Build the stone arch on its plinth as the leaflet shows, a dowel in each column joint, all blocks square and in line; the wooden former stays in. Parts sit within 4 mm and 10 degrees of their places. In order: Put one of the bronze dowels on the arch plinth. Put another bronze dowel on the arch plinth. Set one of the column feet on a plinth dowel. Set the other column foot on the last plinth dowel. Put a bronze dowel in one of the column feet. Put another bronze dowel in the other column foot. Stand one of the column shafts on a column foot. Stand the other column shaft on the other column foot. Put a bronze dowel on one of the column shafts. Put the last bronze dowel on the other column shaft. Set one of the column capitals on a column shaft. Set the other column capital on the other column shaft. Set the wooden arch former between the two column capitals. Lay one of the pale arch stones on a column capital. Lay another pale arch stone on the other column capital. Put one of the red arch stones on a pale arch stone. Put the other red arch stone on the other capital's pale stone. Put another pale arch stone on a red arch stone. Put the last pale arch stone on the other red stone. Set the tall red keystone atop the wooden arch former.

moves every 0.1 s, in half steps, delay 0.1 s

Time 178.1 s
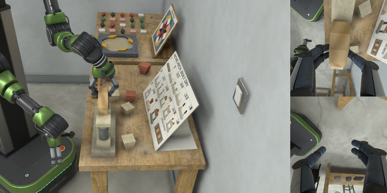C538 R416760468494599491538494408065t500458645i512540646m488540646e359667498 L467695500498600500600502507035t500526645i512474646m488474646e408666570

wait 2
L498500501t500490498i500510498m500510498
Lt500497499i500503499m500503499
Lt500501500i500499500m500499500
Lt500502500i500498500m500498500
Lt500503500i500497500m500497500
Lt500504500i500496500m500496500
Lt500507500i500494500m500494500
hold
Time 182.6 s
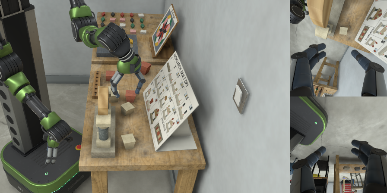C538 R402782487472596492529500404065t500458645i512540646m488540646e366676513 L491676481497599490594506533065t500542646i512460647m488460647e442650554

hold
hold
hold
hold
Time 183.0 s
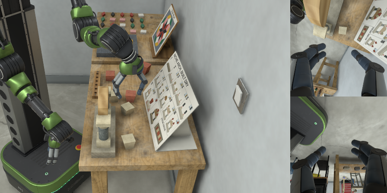C538 R404782487471595492529500404065t500458645i512540646m488540646e367676513 L494678481496599490594507533065t500542646i512460646m488460647e442650554

hold
hold
hold
hold
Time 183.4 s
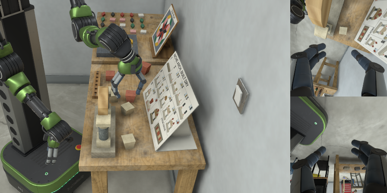C538 R403782487472596492529500404065t500458645i512540646m488540646e367676513 L493677481496599490594507533065t500542646i512460647m488460647e442650554

hold
R506488513502500496500 L522490515497496500500
R514476530504498489500 L551482529496494498500
R527454557507498479500 L594468548490488497500
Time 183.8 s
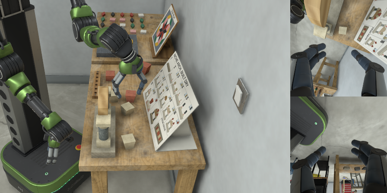C538 R404781488473596492530501404065t500458645i512540646m488540646e365676514 L495676482497599489594507534065t500542646i512460647m488460647e443650555

R540436580508498468500 L629458564486484496500
R555418602507500461500 L653452575482482494500
R566404616505504458500 L662448583480482490500
R573396626502508458500 L664446585479484489500
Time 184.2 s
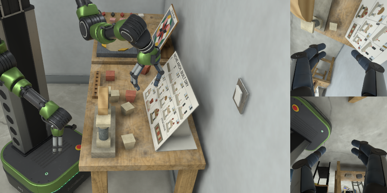C538 R412770502490599495530498405065t500458645i512540646m488540646e352679523 L516670492500598481591508541065t500542646i512460647m488460647e453648559

R579394629502512458500 L658448582477484487500
R581394629504514456500 L635454572480486488500
R586396628507516457500 L605464555483490488500
R590398628511514456500 L564478536
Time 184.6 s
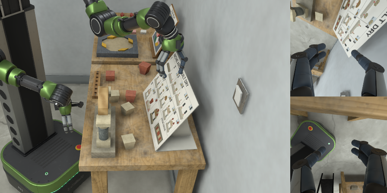C538 R425755521512599495523493403065t500458645i512540646m488540646e341679527 L539663503508595471588507547065t500542646i512460647m488460647e463646565

R595402627514512456500
R603410625517510456500 L512494509498498497500
R611416621519508457500
R622424616521504456500
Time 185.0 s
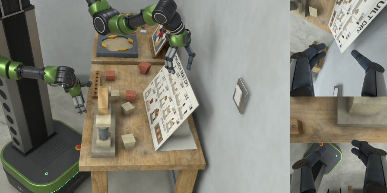C538 R439742537531595499516494401065t500458645i512540646m488540646e338678526 L543662505510594469587507548065t500542646i512460647m488460647e465646567

R631432611520500454500
R637448603517496454500
R637464596513494454500
R611490573507496464500
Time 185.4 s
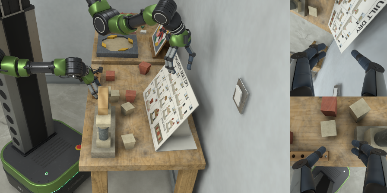C538 R461732556554584509516500401065t500458645i512540646m488540646e348679526 L543662505510594468587506548065t500542646i512460646m488460647e465646567

R575514550505496473500
R541520526
hold
hold
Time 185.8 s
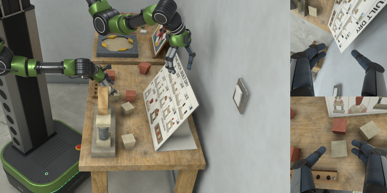C538 R471733562563577511517500402065t500458645i512540646m488540646e354679526 L543662505510594468587507548065t500542646i512460647m488460647e465646567

hold
R500500500499500498500
hold
hold
hold
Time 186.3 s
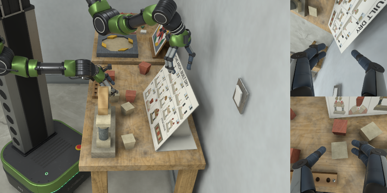C538 R472734562563577511518500402065t500458645i512540646m488540646e355679527 L543662505510594468587506548065t500542646i512460646m488460647e465646567

hold
L496498498
hold
hold
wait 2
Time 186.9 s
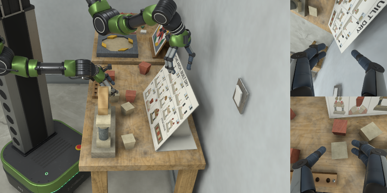C538 R472734562563577511518500402065t500458645i512540646m488540646e355679527 L543662505510594468587507548065t500542646i512460647m488460647e464646567

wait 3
R497518500t500502500i500498500m500498500
R497538500t500507500i500495500m500495500
R497552500t500503500i500498500m500498500
R498554501t500508499i500493500m500493500
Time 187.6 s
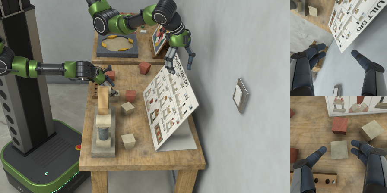C538 R472738562563577511518500402058t500463645i512537646m488537646e355679527 L543662505510594468587506548065t500542646i512460647m488460647e464646567

R498550501t500499500i500499500m500499500
R498544501
R497530500
hold
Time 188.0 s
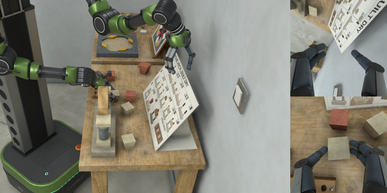C538 R472745562563577511518500402056t500463645i512536646m488536646e357678527 L543662505510594468587506548065t500542646i512460646m488460647e464646567

R497506500
Rt500504500i500496500m500496500
Rt500505500i500495500m500495500
hold
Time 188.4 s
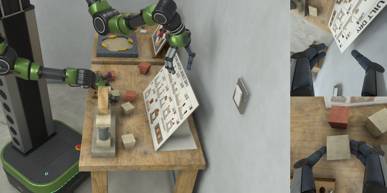C538 R472746562563577511518500402054t500463645i512535646m488535646e357678527 L543662505510594468587506548065t500542646i512460647m488460647e464646567

Rt500505500i500495500m500495500
Rt500505500i500495500m500495500
Rt500501500i500499500m500499500
Rt500506499i500496499m500496499
Rt500512497i500491498m500491498
Rt500516496i500488497m500488497
hold
Rt500515496i500487497m500487497
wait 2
R498480501
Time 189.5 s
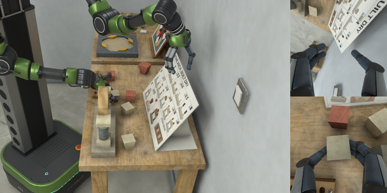C538 R472746562563577511518500402045t500469645i512531646m488531646e357678527 L543662505510594468587507548065t500542646i512460647m488460647e464646567

R500458500501500502500
R509432493502496516500
R519412482504492530500
R538398465501486543500
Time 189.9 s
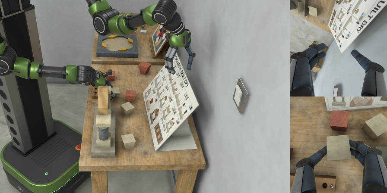C538 R472739561559580513519502402045t500469645i512531646m488531646e359678527 L543662505510594468587506548065t500542646i512460647m488460647e464646567

R552392449500482548500
R562390423498484550500 L498498501
R564390404501492547500
R561394381506510546500
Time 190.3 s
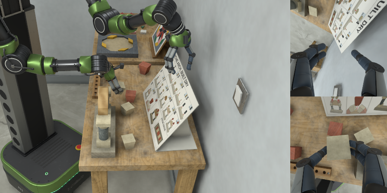C538 R481723552536592517526508404045t500469645i512531646m488531646e378674526 L543662505510594468587507548065t500542646i512460647m488460647e464646567

R555398363510528545500
R544404349511546543500
R535410340511558540500
R525416335510566538500
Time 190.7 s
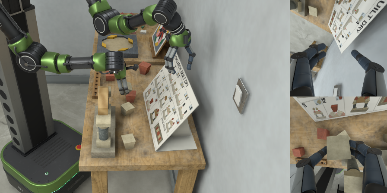C538 R488709531518597517505517402045t500469645i512531646m488531646e394666518 L543662505510594468587507548065t500542646i512460647m488460647e464646567

R519422333508572537500
R513424332508578537500
R503428332510582535500
R487432332512588539500
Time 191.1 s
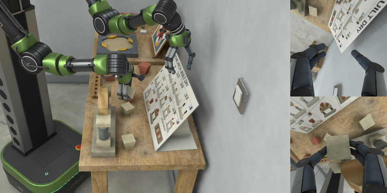C538 R491698505505598518463519409045t500469645i512531646m488531646e400661507 L543662505510594468587507548065t500542646i512460647m488460647e464646567

R470440335515590539500
R450456349521592542500
R430476369527592545500
R417498395535590544500
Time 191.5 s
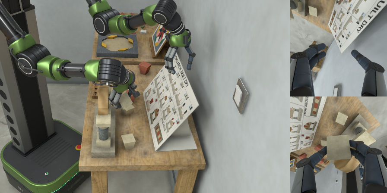C538 R485691481494596529422513439045t500469645i512531646m488531646e400657496 L543662505510594468587507548065t500542646i512460647m488460647e464646567

R410516418540586545500
R417530446545580538500
R428538470545568531500
R451542496533548520500
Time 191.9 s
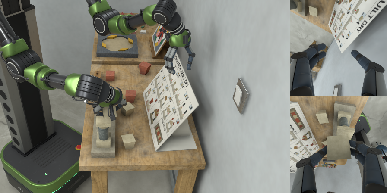C538 R472694471492585552402503480045t500469645i512531646m488531646e392661491 L543661505510594468587506548065t500542646i512460647m488460647e464646567

R471540515
R488528520
R494516515
hold
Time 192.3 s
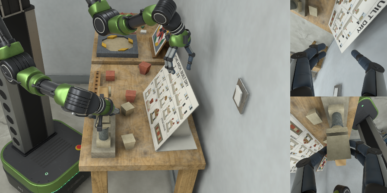C538 R469699473495580560400500492045t500469645i512531646m488531646e387664493 L543661505510594469587506548065t500542646i512460647m488460647e464646567

hold
hold
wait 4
R498498504
R498502507
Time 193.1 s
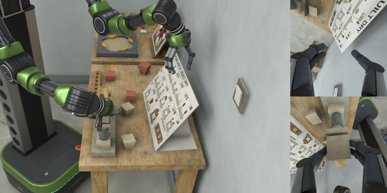C538 R469700473495580560400500492045t500469645i512531646m488531646e387664493 L543662505510594468587506548065t500542646i512460646m488460647e464646567

R499504511
R497506512497500500500
R498506514
R497508512
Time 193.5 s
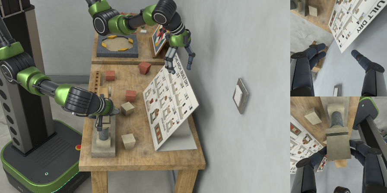C538 R469701475495580559400500492045t500469645i512531646m488531646e386665494 L543662505510594469587506548065t500542646i512460647m488460647e464646567

R499508511
R497510510
R499508508
hold
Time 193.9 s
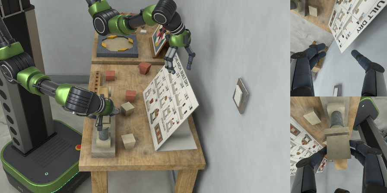C538 R469703476495581559400500492045t500469645i512531646m488531646e386665495 L543662505510594469587506548065t500542646i512460646m488460647e464646567

R498500504
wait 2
Rt500507499i500494499m500494499
Rt500501500i500499500m500499500
Rt500498500i500502500m500502500
Rt500497500i500503500m500503500
Rt500497500i500504500m500504500
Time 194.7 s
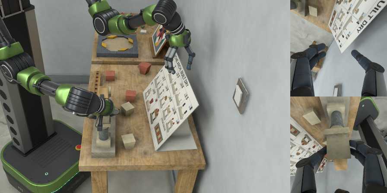C538 R469703476495581559400500492049t500466645i512533646m488533646e386665495 L543661505510594469587506548065t500542646i512460646m488460647e464646567

Rt500494500i500506500m500506500
R498500501
hold
hold
